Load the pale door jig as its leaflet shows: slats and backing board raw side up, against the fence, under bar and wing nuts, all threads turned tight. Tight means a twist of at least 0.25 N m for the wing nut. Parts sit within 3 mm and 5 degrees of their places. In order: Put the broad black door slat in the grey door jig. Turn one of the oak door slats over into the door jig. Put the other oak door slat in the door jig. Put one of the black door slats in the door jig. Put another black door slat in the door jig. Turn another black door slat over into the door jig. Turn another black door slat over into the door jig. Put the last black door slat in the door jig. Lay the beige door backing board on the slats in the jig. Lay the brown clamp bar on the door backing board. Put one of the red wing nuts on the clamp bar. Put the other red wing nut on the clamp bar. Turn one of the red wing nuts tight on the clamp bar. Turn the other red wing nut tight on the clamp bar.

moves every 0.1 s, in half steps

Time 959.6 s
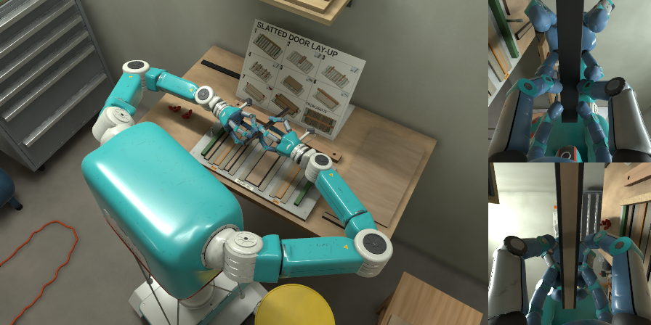C557 R513752451432501573449570451046t500471623i530500623m500530623r470500623e573744344 L503754444568501427552429548026t500520621i520500621m500480621r480500621e402758516

Rt500511500i488500500m500488500r512500500
Rt500505498i491500497m500492497r508500497
Rt500510495i484500492m500484492r516500492
Rt500514492i479500488m500479488r521500488
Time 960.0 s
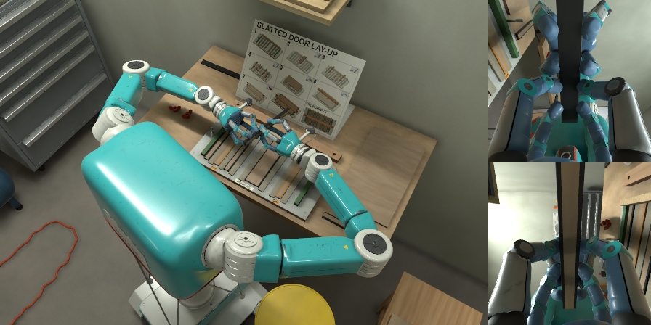C557 R513752452432501573448570451028t500479622i521500622m500521622r479500622e573744344 L503754444568501427552430548026t500520621i520500621m500480621r480500621e402758516

Rm500481490
Ri482500491
Rt500512494i482500491r519500491
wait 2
Lt500490495i486500493m500514494r514500494
Lt500501500i499500500m500501500r501500500
L497498501t500501500i501500500m500499500r499500500
R502496496 L495498502t500502500i502500500m500498500r498500500
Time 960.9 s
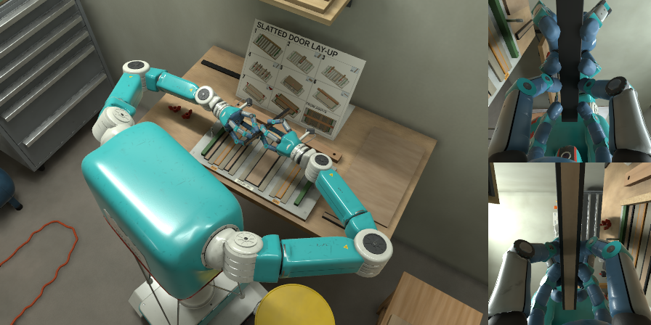C557 R513752452432501573448570451027t500480622i520500622m500520622r479500622e573744344 L503754444568501427552429548030t500522622i522500622m500478622r478500622e402758516

L495496502t500503500i503500500m500497500r497500500
L491496505
R499498497 L478498521t500503500i504500500m500497500r497500500
R500498496 L463498536t500503501i504500501m500496501r497500501
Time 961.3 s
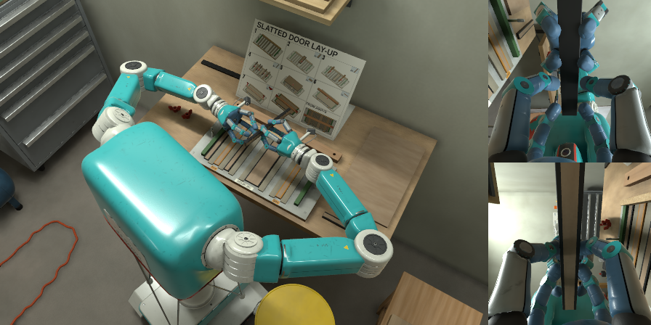C557 R514752451432501573448570451027t500480622i520500622m500520622r479500622e573744344 L501754445568501427552429548035t500525622i524500622m500476622r476500622e398759516

R502500490494498493500 L451496549508500506500t500503501i504500501m500496501r496500501
R503506488487496484500 L448494552519500517500t500503501i503500501
R492514492474494469500 L451492549534500532500m500498501
R482522497462492456500e491360542 L456492542547502544500i502500500r498500500e479410508
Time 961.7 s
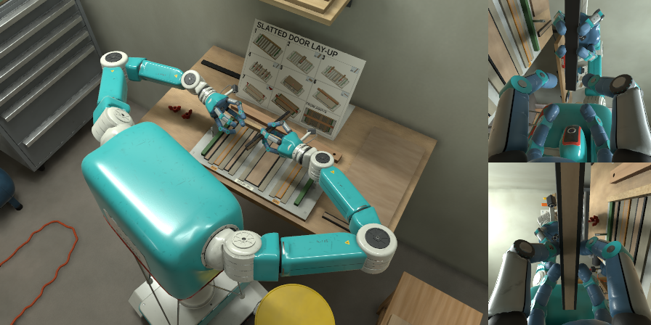C557 R513755449430516570459570442027t500480622i520500622m500520622r479500622e574732345 L490754457567520428561431538043t500529623i528500623m500472623r472500623e385744517

R478524501458492450500t500513493i480499489m500481490r520499489e473346558 L460490544552502546500m500499500e487354501
R476526505457494449500t500512494i482499490m500482491r519499490e453350574 L463496545548500544500i501500500m500499500
R473524506456492444500r519499490e427346591 L462492564553504540500
R469528506453492441500i482499491r518499490e396354606 L466504581547516528500
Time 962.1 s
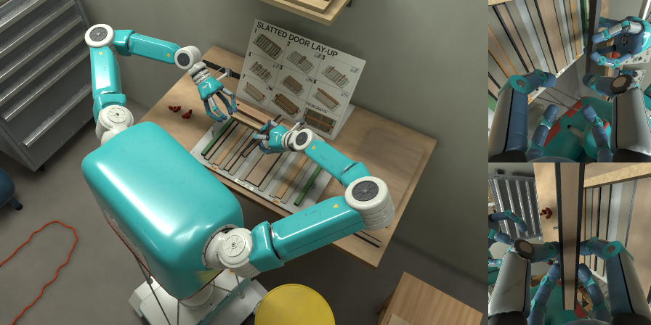C557 R508763450442562553489559420027t500480622i520500622m500520622r480500622e565699361 L481754468552564443582444512045t500529623i529500623m500471623r471500623e383719516

R467532512448492439500e364368616 L473514599540528517500
R469532513449492437500i482499491r518499490 L476520614535538509500
R466532507451492440500t500513494i481499490m500481490r520499490 L477522621531544504500
R466534507454492444500t500515492i478499488m500478488r523499488 L475524624529544504500
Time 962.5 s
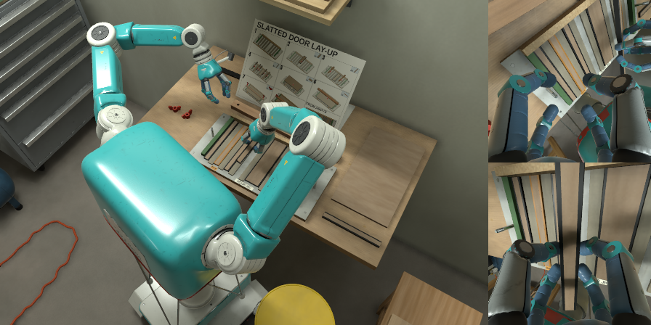C557 R502772451476595519514523404027t500480622i520500622m500520622r480500621e533678385 L475760493532582452585453476045t500529623i529500623m500471623r470500623e386720517

R473542506464494457500t500514493i480499489m500480489r521499489 L475524624531544504500
R481548503477496473500t500512494i482499491m500483491r518499491 L477524625533546505500
R491544501490496487500i482499491r518499491 L478524623532546503500e539502506
R496532500498498495500i482499491r518499491 L478524623532544503500
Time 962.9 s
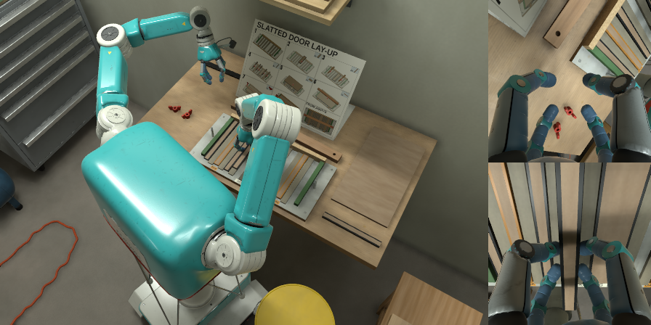C557 R499783452499600500521500402027t500480622i520500622m500520621r480500622e516682399 L470766521515592463571464439045t500529623i529500623m500471623r470500623e393722518

R496518498 L475524624532544503500
R498504499500500500500 L476524622532544503500
Ri482499491r518499491 L478526623533544503500
Ri482499491r518499491 L477526625533546503500
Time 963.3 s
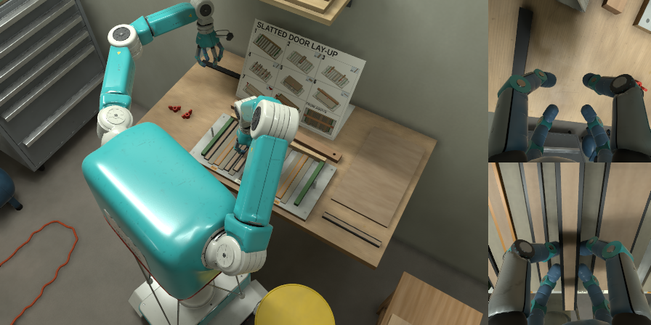C557 R499785451500600500521500402027t500480622i520500622m500520621r480500622e515683400 L464772549504598482547482413045t500529623i529500623m500471623r470500623e401724519

Ri482499491r518499491 L478530612530542502500
Ri482499491m499483492r518499491 L483538591525532502500
Ri482499491r518499491 L489540561519522502500
Ri482499491r518499491 L496534529509512499500
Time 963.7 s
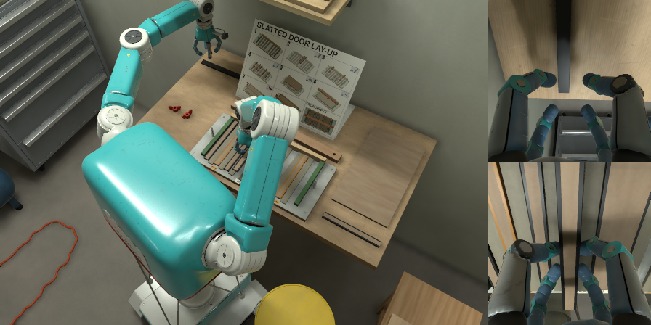C557 R499785452499600500521500402027t500480622i520500622m500520621r480500622e515683400 L460780569499600498524498403045t500529623i529500623m500471623r470500623e409727519

Ri482498491r518498491 L499520508
Ri482498491r518498491
Ri482498491r518498491
Ri482498491r518498491 L498498499502500501500
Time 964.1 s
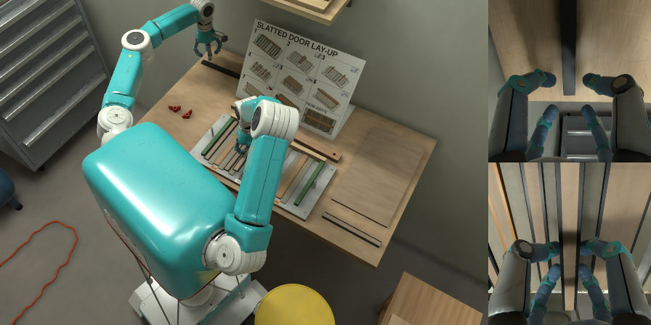C557 R499785452499600500521500402027t500480622i520500622m500520621r480500622e515683400 L460783570500600499522499402045t500529623i529500623m500471623r470500623e409729519

Ri482498491m499483492r518498491 L498498499
Ri482498491m499483492r518498491
Ri482498491m499483492r518498491
R498498499i482498491r518498491e521508502
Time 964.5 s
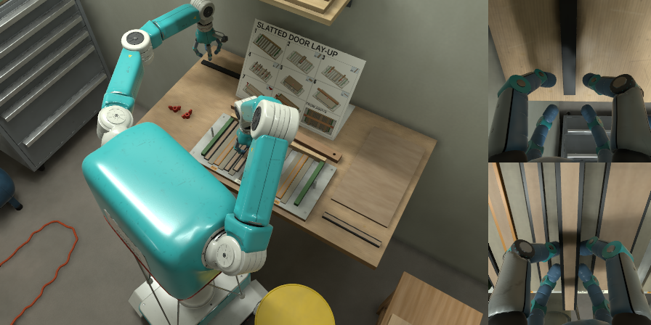C557 R499785452500600500521500402027t500480622i520500622m500520622r480500622e515683400 L460783570500600500522500402045t500529623i529500623m500471623r470500623e409729519

Ri482498491r518498491e539516501
Ri482498491r518498491e542520498
R501502498i482498491r518498491e535522500 L501502498
R499504497i482498491r518498491e523518501 L500508500
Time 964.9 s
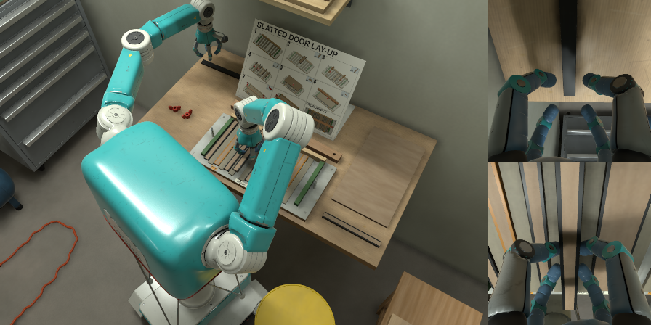C557 R499786452499600500521500402027t500480622i520500622m500520622r480500622e523687400 L460784570500600500522500402045t500529623i529500623m500471623r470500623e409729519

R499508497i482498491r518498491e512514503 L498522499
R501514498i482498491r518498491 L497540501501498498500
R502516501502502501500i482498491r518498491 L499548502
R504514502i482498491m499483492r518498491 L500544500
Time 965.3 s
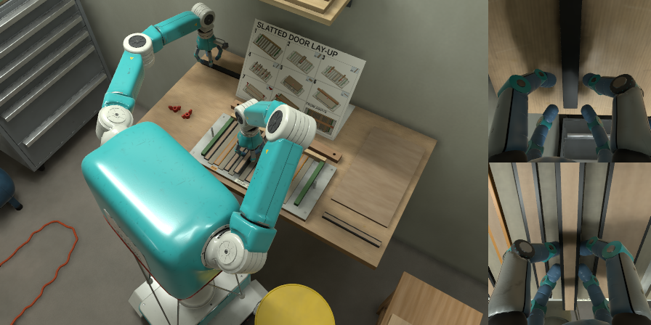C557 R499789452499600500520500402027t500480622i520500622m500520622r480500622e525690401 L460792571500600500523500403045t500529623i529500623m500471623r470500623e409733519

R503510503i482498491m499483492r518498491 L498532499
R502504505i482498491m499483492r518498491 L498520499
R504500506t500513493i481498490m499481490r520498490 L498510499
R506498507t500515492i478498488m499478488r523498488
